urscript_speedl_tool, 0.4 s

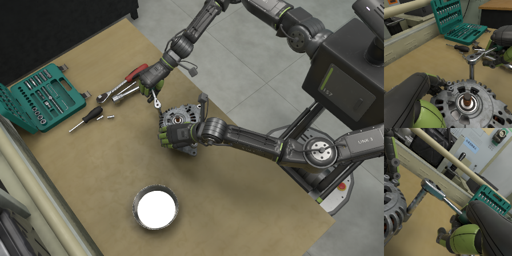R -169 1120 726, -30 92 -26, -74 -39 -55, 0, tips 29 51 118, 20 40 63, 6 40 64, -10 37 60, -20 30 53. L -56 1109 589, -4 88 47, 99 -2 13, 96, tips 19 12 123, 22 -107 123, 2 -100 125, -13 -102 121, -28 -104 102. Camera 1968, -1 88 47, 100 1 0

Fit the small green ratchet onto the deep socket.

speedl(in_tool([-0.001, 0.005, 0.002, 0.00, 0.01, -0.03]), a=5) # right
rq_move(255) # right
set_thumb([0.000, 0.000, 0.000]) # right
set_index([0.000, 0.000, 0.000]) # right
set_middle([0.001, 0.000, -0.002]) # right
set_ring([-0.003, 0.003, -0.006]) # right
set_little([0.000, 0.000, 0.000]) # right
speedl(in_tool([0.000, 0.000, 0.000, 0.00, 0.00, 0.00]), a=5) # left
rq_move(29) # left
set_thumb([0.000, 0.000, 0.000]) # left
set_index([0.000, 0.000, 0.000]) # left
set_middle([0.000, 0.000, 0.000]) # left
set_ring([0.000, 0.000, 0.000]) # left
set_little([0.000, 0.000, 0.000]) # left
